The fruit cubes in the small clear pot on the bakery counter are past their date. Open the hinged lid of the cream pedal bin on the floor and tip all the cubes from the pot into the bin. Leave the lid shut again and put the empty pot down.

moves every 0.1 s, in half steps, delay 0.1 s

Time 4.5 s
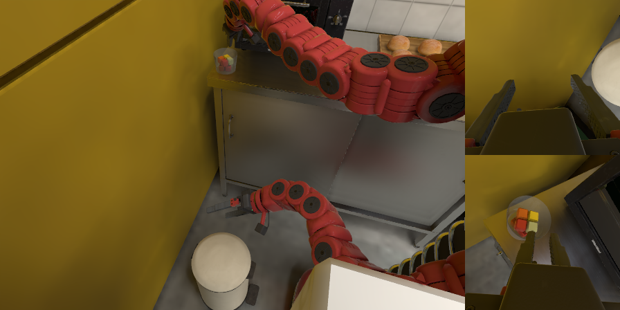C548 R494615495490575565580467550020e530569410 L484691360421560513561576521080e551640306

R458530489511508528500 L611574464488534495500
R459530488508506527500 L613574461488534495500e532530425
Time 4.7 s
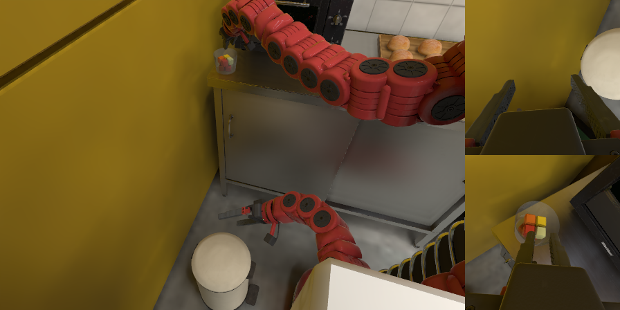C548 R490617494486572568584472547020e530573408 L494698358424561519564576512080e554643298

R464528488507506526500 L611570462488532495500e531526433
R471524489505504522500 L607566462488530495500e528522439
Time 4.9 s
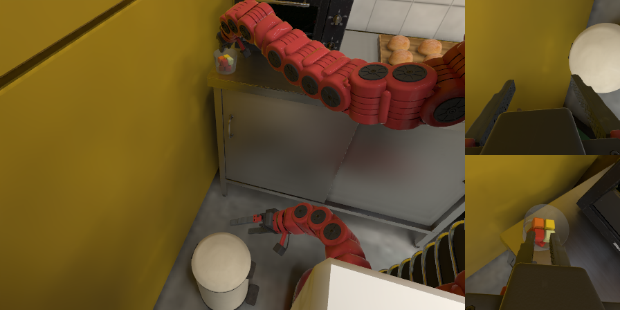C548 R486621493481569570587479544020e530578406 L505706354427564525566575501080e559647289

R475520488506504519500 L600558466488528495500
R481514490505502518500 L585548467488524495500
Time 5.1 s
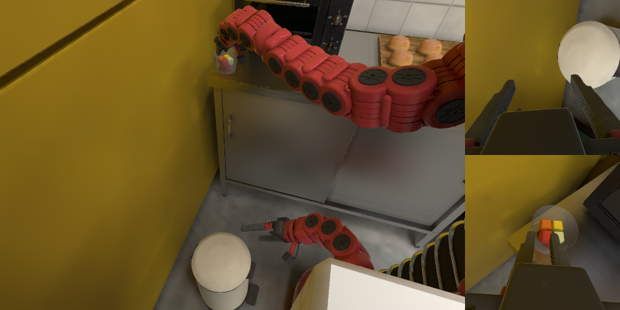C548 R484622492479567571589483543020e530580405 L512710352429565528567574496080e560648287

R484508491504502516500 L567536472491520496500
L542522481
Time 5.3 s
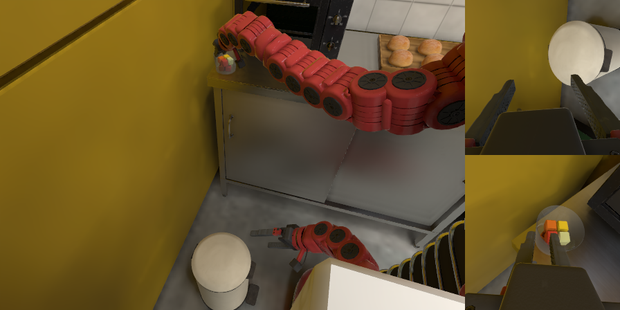C548 R482624492476565572590487542020e531584404 L520714349433567531567573487080e563650281

R498502496 L521512488
hold
